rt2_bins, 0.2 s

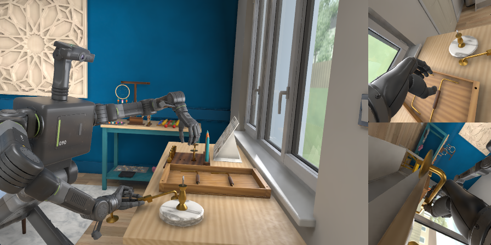R 421 35 31, 66 73 -16, -74 67 -1, 12, tips 16 34 124, 23 61 125, 6 60 125, -10 43 56, -22 42 50. L 501 312 233, 0 0 -100, -90 43 0, 37, tips 15 -21 124, 21 -73 125, 4 -73 125, -13 -72 121, -28 -74 109. Base. Camera 939 -850 499, -36 92 -14, 93 37 5

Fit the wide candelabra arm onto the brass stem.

0 128 128 136 128 128 128 255 128 128 128 128 128 128 128 128 128 128 128 128 128 128 128 128 128 128 128 128 128 157 128 128 128 128 128 128 128 128 128 128 128 128 128 128 128 128 128 128
